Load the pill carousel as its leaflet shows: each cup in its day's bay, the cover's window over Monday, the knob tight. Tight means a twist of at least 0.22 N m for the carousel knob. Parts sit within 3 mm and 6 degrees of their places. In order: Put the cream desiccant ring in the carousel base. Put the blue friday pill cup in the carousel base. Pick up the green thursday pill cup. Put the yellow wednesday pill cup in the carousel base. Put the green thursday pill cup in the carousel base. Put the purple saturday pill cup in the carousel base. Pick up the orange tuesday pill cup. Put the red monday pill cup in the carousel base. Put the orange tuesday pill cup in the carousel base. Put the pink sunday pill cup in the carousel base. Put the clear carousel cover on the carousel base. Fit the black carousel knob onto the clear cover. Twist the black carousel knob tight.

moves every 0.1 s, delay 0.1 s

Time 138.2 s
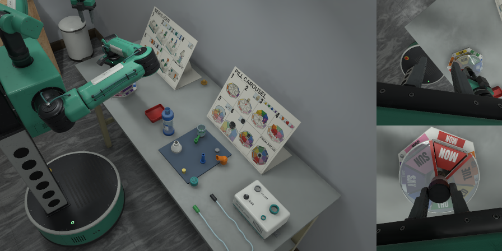C549 R408793589501600501416500554037e459709516 L371736632500600500598500483045e284700656

R499499498500518501500
R499499498500521501500
R499499498500533501500
R499499498500547501500e496491502
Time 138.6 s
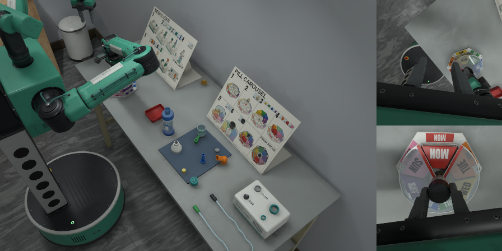C549 R408793589501600501437500578037e458708516 L371736632500600500598500483045e284700656

R499499499500554501500
R499499499501556500500
R499499499501556500500
R499499499500552500500
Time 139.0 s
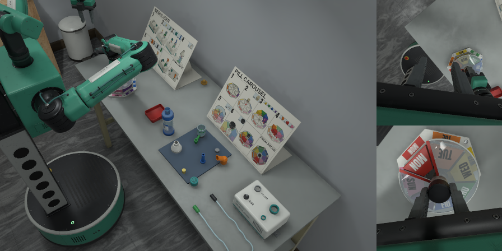C549 R408793589501600500512500599037e456703517 L371736632500600500598500483045e284700656

R499499499500533500500
R499499499501513500500
hold
hold
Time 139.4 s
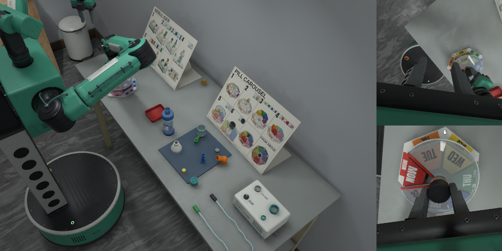C549 R408793589501600500541500591037e455701518 L371736632500600500598500483045e284700656

R499499499500499500511
hold
R499499499501500500500
R500499499
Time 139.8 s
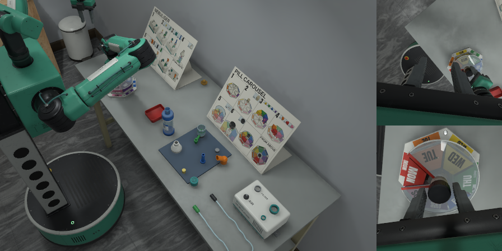C549 R408793589501600500541500591048e455701518 L371736632500600500598500483045e284700656

R500499499500496500500
R500499499500477500500
R500500499500457500500
R500500498501447500500
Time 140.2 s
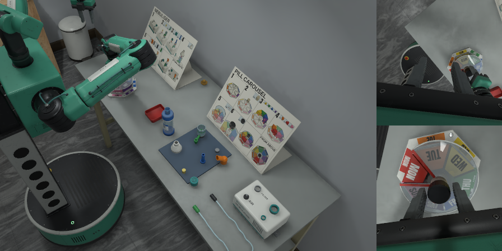C549 R408793589501600500510500600048e456703517 L371736632500600500598500483045e284700656

R500499499501444500500
R500499498500444500500e504511499
R500499499500444500500
R499499499501444500500
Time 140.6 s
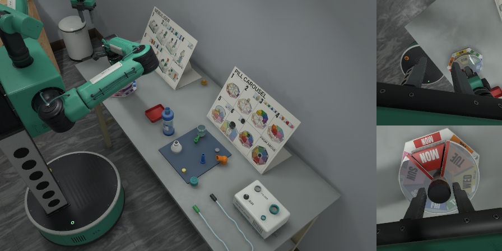C549 R408793589500600500435500576048e458708516 L371736632500600500598500483045e284700656

R499500499501444500500
R500499499501444500500e502508500
R500499498501444500500
R500499498501444500500
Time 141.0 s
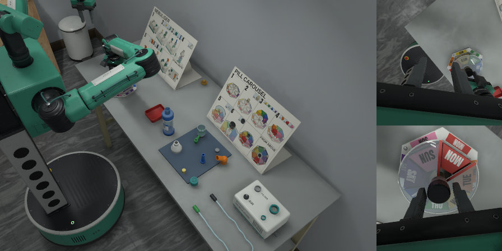C549 R408793589499600501400499504048e460712516 L371736632500600500598500483045e284700656

R500500498500444500500
R500500499500444499500
R499500499500444500500
R499499499501444500500e501506500
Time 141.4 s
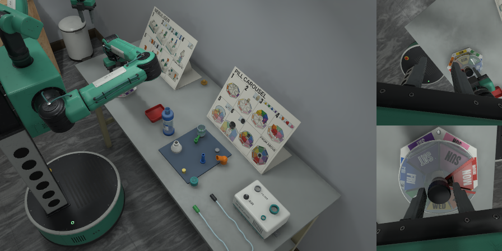C549 R408794589499600499436499423048e461716516 L371736632500600500598500483045e284700656

R500499498501444500500
R500499498500444500500
R500499499500444500500
R500499499500444500500
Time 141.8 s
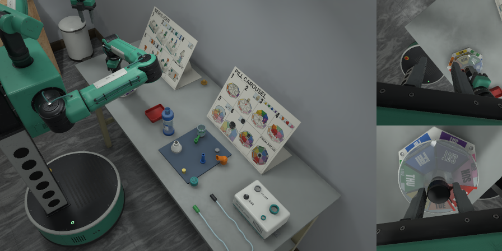C549 R408794589499600499503499400048e461718515 L371736632500600500598500483045e284700656

R500499499500445500500e500503501
R500500499501445500500
R500499499501444500500
R500499498500444500500
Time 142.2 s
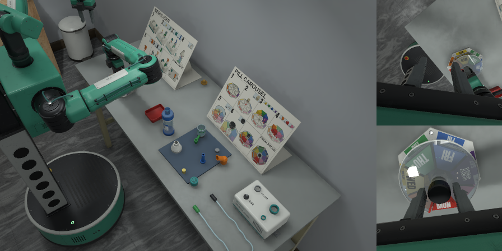C549 R408794589500600499581500441048e462720515 L371736632500600500598500483045e284700656

R500499499500444500500
R500500499500444500500
R499499499501448500481e500500500
R499499499501467500500
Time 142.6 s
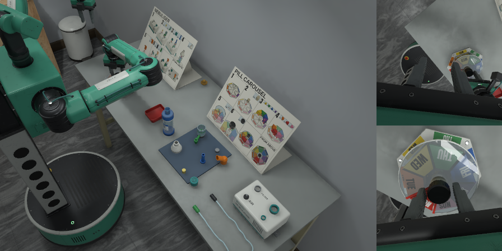C549 R408794589500600499600500506042e462722515 L371736632500600500598500483045e284700656

R500499499500487499500
hold
hold
hold
R500499499500523500500
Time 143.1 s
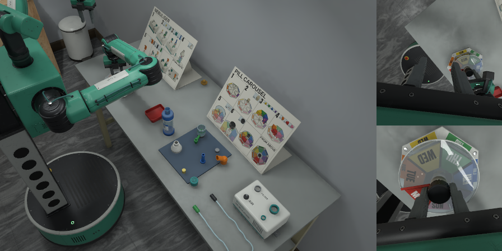C549 R408794589501600499598500518037e462721516 L371736632500600500598500483045e284700656

R500499499500545500500
R500499499500555500500
R500499499500556500500
R500499499500556500500
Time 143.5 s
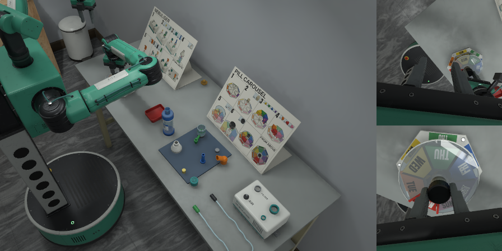C549 R408794589500600499591500458037e462720515 L371736632500600500598500483045e284700656

R500499499500556500500
R499499499500556500500
R499499499499556500500e498494502
R499499499499556500500
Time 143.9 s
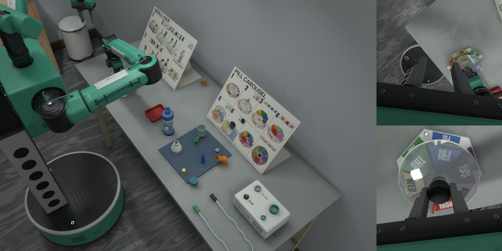C549 R408794589500600499531500405037e461719515 L371736632500600500598500483045e284700656

R499499499499556500500
R499499499499556500500
R499499499499556500500
R499499499499556500500e498492501
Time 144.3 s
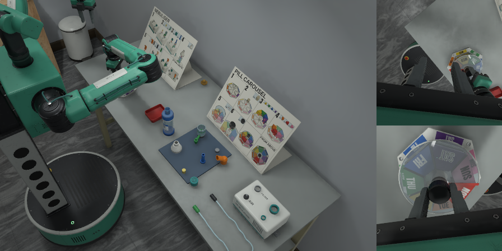C549 R408794589499600500452500412037e461717515 L371736632500600500598500483045e284700656

R499499499499556501500
R499499499499556501500
R499499499500556501500
R499499499500556501500
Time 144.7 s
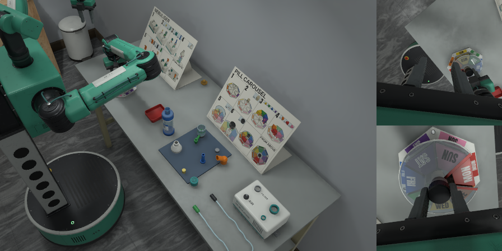C549 R408794589500600501401500485037e460713516 L371736632500600500598500483045e284700656

R499499499500556501500e497493502
R499498499500556501500
R499498499500556501500
R499498499500556501500
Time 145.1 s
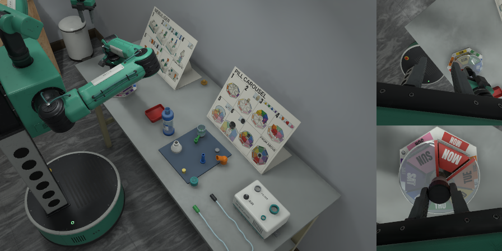C549 R408794589501600501415500553037e459709516 L371736632500600500598500483045e284700656

R499498499500556501500
R499498499500556501500e495490503
R499498499501556501500
R499498499501556500500
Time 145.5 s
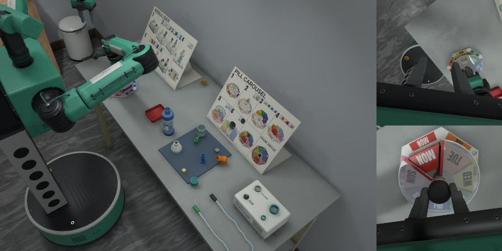C549 R408794589501600500481500598037e457705517 L371736632500600500598500483045e284700656

R499498499500552500500
R499498499501533500500
R499498499501513500500
hold
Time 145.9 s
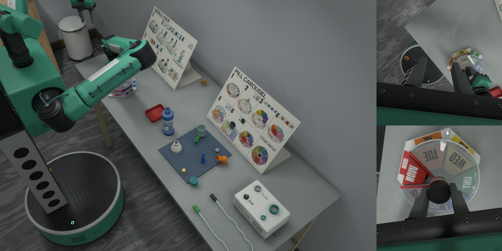C549 R408794589501600500540500592037e455702518 L371736632500600500598500483045e284700656

hold
R499498499501499500511
hold
hold
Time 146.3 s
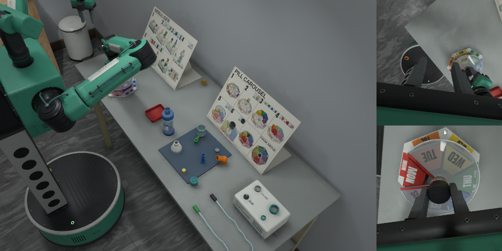C549 R408794589501600500540499592048e455702518 L371736632500600500598500483045e284700656

R501500498500500500500
R501500498500496500500
R500499499500477500500
R499499499500457500500
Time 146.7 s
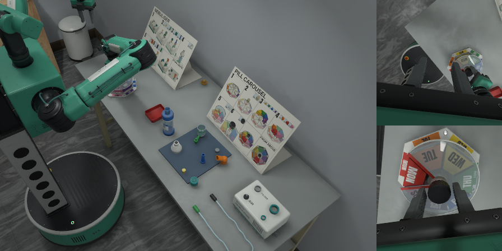C549 R408794589501600500535499594048e456703518 L371736632500600500598500483045e284700656

R500499499501446500500
R500499499501444500500e505509497
R500499498500444500500
R499499499500444500500
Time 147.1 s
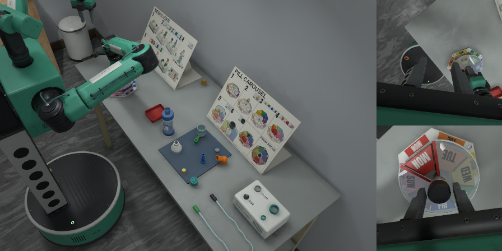C549 R408794589500600501460499591048e458707517 L371736632500600500598500483045e284700656

R499500499501444500500
R500500499501444500500
R500499499501444500500
R500499498500444500500
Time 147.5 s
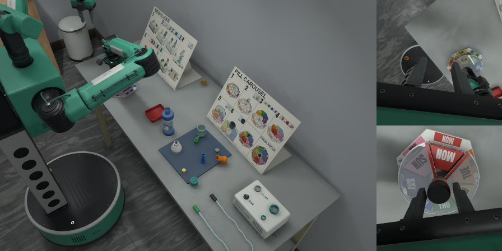C549 R408794589499600501403499523048e460712516 L371736632500600500598500483045e284700656

R500499498500444500500e502506499
R500500499501444500500
R500499499501445500500
R499499498500445500500
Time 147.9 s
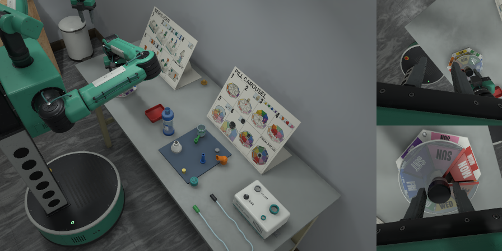C549 R408794589499600500411499454048e461715515 L371736632500600500598500483045e284700656

R500499499501444500500
R500500499501444500500e501506500
R500500498500444500500
R499499499500444499500
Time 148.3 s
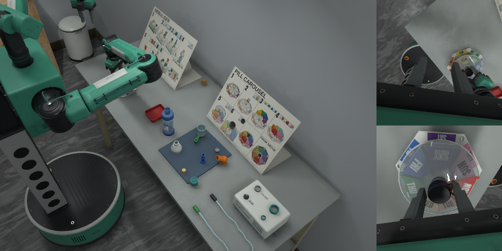C549 R408794589499600499483499402048e461718515 L371736632500600500598500483045e284700656

R499499499501444500500
R500499499501444500500
R500499498500444500500e500504501
R500499498500444500500
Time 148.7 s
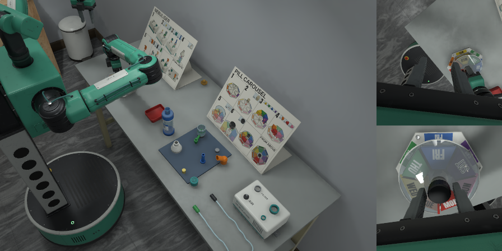C549 R408794589500600499551500414048e462720515 L371736632500600500598500483045e284700656

R500499499500444500500
R500500499500444500500
R500499499501444499500e499503502
R500499499501448500481
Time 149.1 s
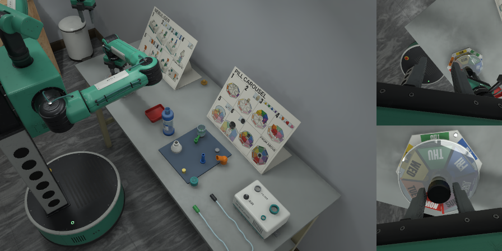C549 R408794589500600499598500479048e462722515 L371736632500600500598500483045e284700656

R500499499500467500500
R499500499500487500500
hold
hold
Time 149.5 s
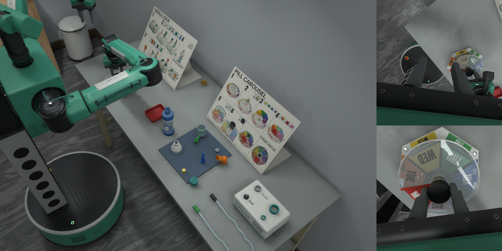C549 R408794589501600499598500519037e462722515 L371736632500600500598500483045e284700656

hold
R500500499500523500500
R500500499500546500500
R500500499500555500500e499496501
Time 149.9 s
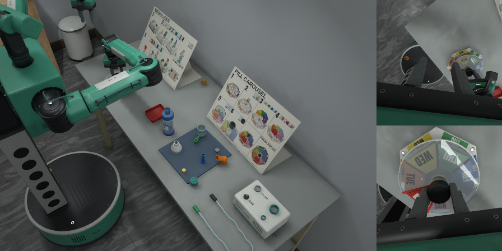C549 R408794589500600499597499477037e462722515 L371736632500600500598500483045e284700656

R500500499500555500500
R500500499500556500500
R500500499500556500500
R499499499499556500500e498495502
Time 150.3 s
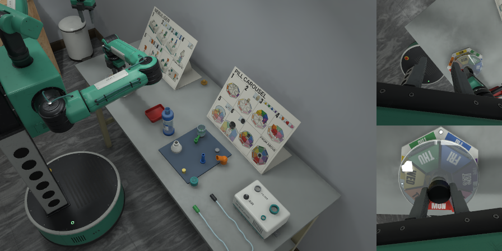C549 R408794589500600499551499414037e461720515 L371736632500600500598500483045e284700656

R499499499499556500500
R499499499500556500500
R499499499500556500500
R499499499500556500500
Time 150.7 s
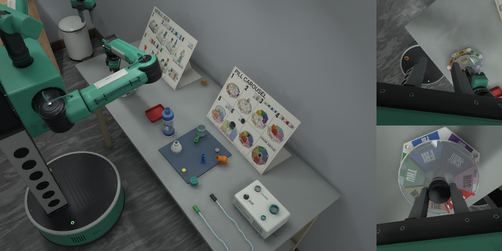C549 R408794589499600500482500402037e461718515 L371736632500600500598500483045e284700656

R499499499500556500500e499493500
R499499499500556501500
R499499499500556501500
R499499499500556501500
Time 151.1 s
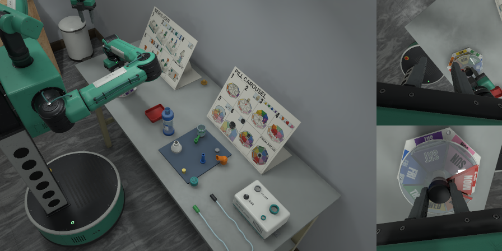C549 R408794589500600501416500446037e461715516 L371736632500600500598500483045e284700656

R499499499500556501500
R499499499500556501500e497492502
R499499499500556501500
R499499499500556501500
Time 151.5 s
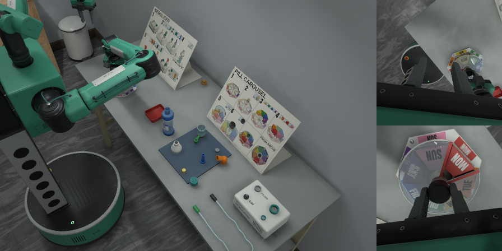C549 R408794589500600501403500525037e459711516 L371736632500600500598500483045e284700656

R499499499500556501500
R499499499500556501500
R499499499500556501500
R499499499500556501500e496490502
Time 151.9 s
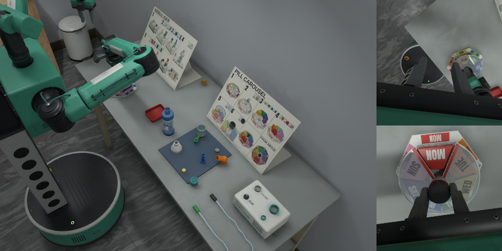C549 R408794589501600501451500587037e458708517 L371736632500600500598500483045e284700656

R499499499500556501500
R499499499501556500500
R499499499500552500500
R499499499500533500500
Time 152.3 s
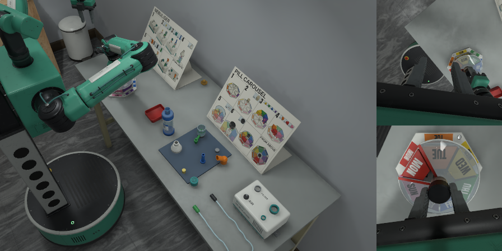C549 R408794589501600500535500594037e456704518 L371736632500600500598500483045e284700656

R499499499501513500500
hold
hold
R499499499500499500510
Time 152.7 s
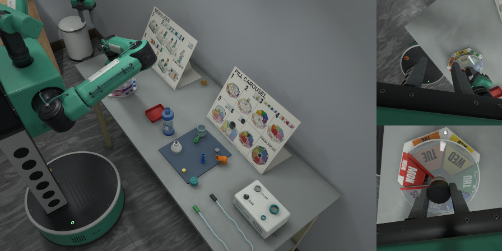C549 R408794589501600500540500592038e456703518 L371736632500600500598500483045e284700656

hold
hold
R501499499501500500500
R501499499501496500500
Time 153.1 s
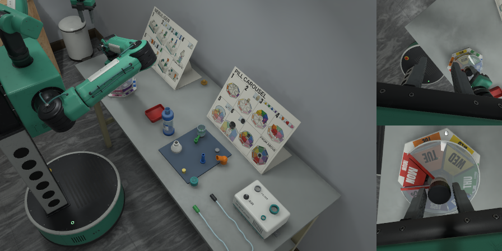C549 R408794589501600500539500592047e456703518 L371736632500600500598500483045e284700656

R500499498501476500500
R499499498500454500500
R500499499500443500500
R500499499500440500500
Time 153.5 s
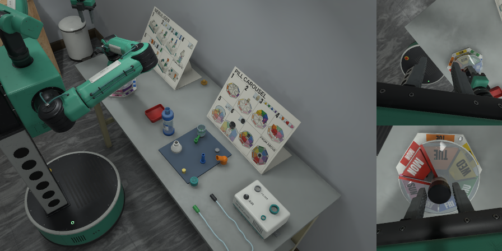C549 R408794589500600501475500597047e458707517 L371736632500600500598500483045e284700656

R500499499501440500500e504510498
R499500498501440500500
R499500499501440500500
R500499499500440500500
